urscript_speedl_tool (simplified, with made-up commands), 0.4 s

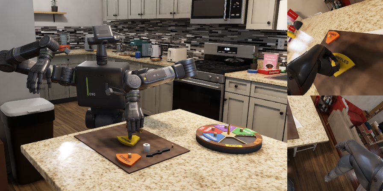R -465 292 1328, 0 100 0, -20 0 -98, 96, tips 15 -12 123, 21 106 124, 4 106 125, -13 107 122, -28 104 102. L -51 448 1141, 0 100 1, -11 -1 99, 1, tips 15 -35 124, 16 -59 125, 7 -44 68, -10 -40 60, -21 -40 54. Base. Camera 484, 0 23 97, 100 -1 0

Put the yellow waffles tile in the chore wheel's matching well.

right: speedl(in_tool([-0.001, -0.001, 0.000, 0.00, 0.00, 0.00]), a=5)
right: rq_move(0)
right: set_thumb([0.000, 0.000, 0.000])
right: set_index([0.000, 0.000, 0.000])
right: set_middle([0.000, 0.000, 0.000])
right: set_ring([0.000, 0.000, 0.000])
right: set_little([0.000, 0.000, 0.000])
left: speedl(in_tool([-0.129, -0.024, -0.095, 0.03, 0.02, -0.24]), a=5)
left: rq_move(255)
left: set_thumb([0.000, 0.000, 0.000])
left: set_index([0.000, 0.000, 0.000])
left: set_middle([0.000, 0.000, -0.008])
left: set_ring([0.000, -0.002, -0.004])
left: set_little([-0.001, -0.004, -0.006])
set_base([0.000, 0.000, 0.000])
